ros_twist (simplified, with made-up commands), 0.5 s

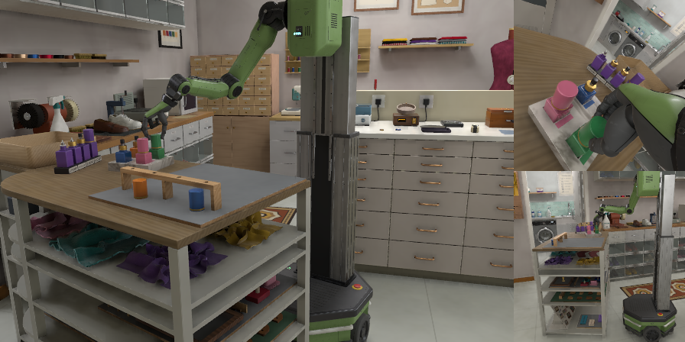R 526 -431 998, 1 1 -100, 60 -80 0, 32, tips 14 24 124, 23 71 125, 6 70 125, -10 43 56. Base. Camera 1698 847 1260, -80 -55 -24, -56 83 -2

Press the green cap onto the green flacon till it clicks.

twist: {linear: {x: -0.005, y: -0.002, z: -0.017}, angular: {x: 0.00, y: 0.00, z: 0.00}}
gripper: {position: 0.017}
thumb: {thumb_x: 0.000, thumb_y: 0.000, thumb_z: 0.000}
index: {index_x: 0.000, index_y: 0.000, index_z: 0.000}
middle: {middle_x: 0.000, middle_y: 0.000, middle_z: 0.000}
ring: {ring_x: 0.000, ring_y: 0.000, ring_z: 0.000}
cmd_vel: {linear: {x: 0.000, y: 0.000}, angular: {z: 0.000}}
